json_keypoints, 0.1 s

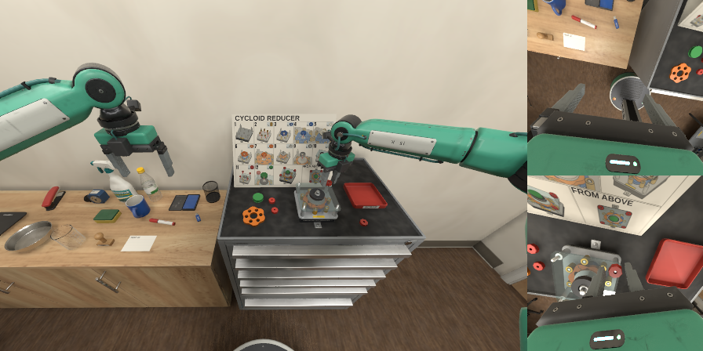R 625 -249 92, 0 1 -100, 36 -93 -1, 36. L 510 305 237, 0 0 -100, 0 -100 0, 110. Base. Camera 141 -1 531, 76 -1 -65, -1 -100 0
{"right": {"points": [624.9, -250.7, 211.5, 615.2, -223.0, 91.9, 635.1, -275.4, 91.2]}, "left": {"points": [510.4, 305.5, 356.8, 510.1, 240.4, 236.8, 510.1, 370.4, 236.8]}, "base": [0.0, 0.0, 0.000]}

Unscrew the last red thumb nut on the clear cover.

{"right": {"points": [623.7, -251.1, 211.6, 625.6, -221.9, 91.9, 623.0, -277.8, 91.3]}, "left": {"points": [510.2, 305.5, 356.8, 510.1, 240.5, 236.8, 510.1, 370.5, 236.8]}}
